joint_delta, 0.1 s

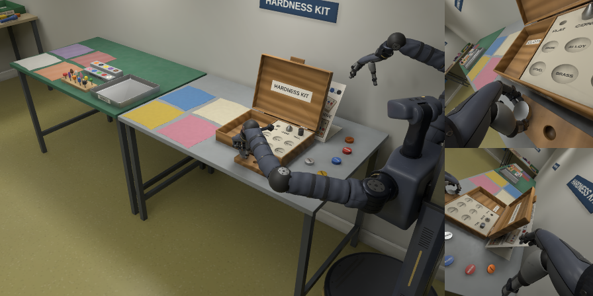R joints 5 146 37 93 -45 79 -147, 407 -229 360, 0 0 -100, 100 0 0, 96, tips 15 -12 123, 21 106 124, 4 106 125, -13 107 122, -28 104 102. L joints 100 42 -90 71 92 -62 5, 690 240 48, 0 0 -100, -91 42 0, 36, tips 15 -20 124, 24 -71 125, 6 -71 125, -10 -40 61, -21 -40 55. Torso joints 449. Base. Camera -400 1415 1123, 61 -58 -55, -69 -72 -1

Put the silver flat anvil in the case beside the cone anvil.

L500500500500500500500485t501482496i499510498m500510497r500500498l500500499 B500500500
